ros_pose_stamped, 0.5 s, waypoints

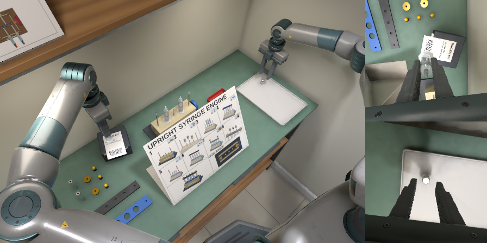R 716 -469 72, 0 0 -100, -98 -18 0, 38. L 663 344 253, 0 0 -100, 98 19 0, 21. Base. Camera 138 333 977, 49 -27 -83, -49 -87 0
right_pose: {position: {x: 0.7155, y: -0.4693, z: 0.0722}, orientation: {x: 0.768, y: -0.641, z: -0.001, w: 0.001}}
right_gripper: {position: 0.0377}
left_pose: {position: {x: 0.6634, y: 0.3444, z: 0.2530}, orientation: {x: -0.638, y: -0.770, z: 0.000, w: 0.002}}
left_gripper: {position: 0.0206}
base: {forward: 0.0000, left: 0.0000, turn_left: 0.000}

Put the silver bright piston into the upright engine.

right_pose: {position: {x: 0.7153, y: -0.4694, z: 0.0604}, orientation: {x: 0.767, y: -0.641, z: -0.001, w: 0.000}}
left_pose: {position: {x: 0.6630, y: 0.3446, z: 0.2532}, orientation: {x: -0.638, y: -0.770, z: 0.000, w: 0.002}}
left_gripper: {position: 0.0127}
base: {forward: 0.0001, left: -0.0001, turn_left: 0.000}
